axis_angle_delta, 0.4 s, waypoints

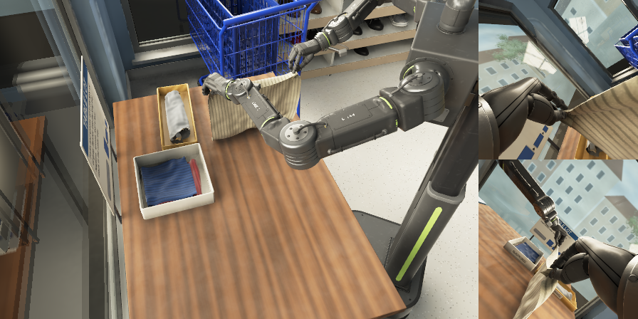R 472 -41 1110, 34 37 -87, 58 64 50, 0, tips 13 31 105, 17 41 105, 2 39 106, -11 38 102, -23 40 92. L 696 148 1090, 54 -19 -82, -77 28 -57, 0, tips 11 -32 105, 20 -40 105, 2 -40 106, -11 -38 102, -24 -40 92. Base. Camera 127 1059 1906, 31 -60 -74, -90 -43 -3

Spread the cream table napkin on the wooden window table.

right position: -2.6 3.2 -1.0; rotation: 0.11 0.95 -0.30 0.2; thumb: 0.2 2.2 -0.9; index: -0.1 -1.4 -0.7; middle: 0.2 -0.7 -0.4; little: 0.0 0.0 0.0
left position: -2.6 3.2 -1.0; rotation: 0.13 -0.23 -0.97 0.7; thumb: 0.3 -2.0 -0.8; index: -0.3 0.9 -0.4; middle: 0.2 0.8 -0.4; ring: 0.0 -0.1 0.0; little: 0.0 0.0 0.0
base: 0.0 0.0 0.0
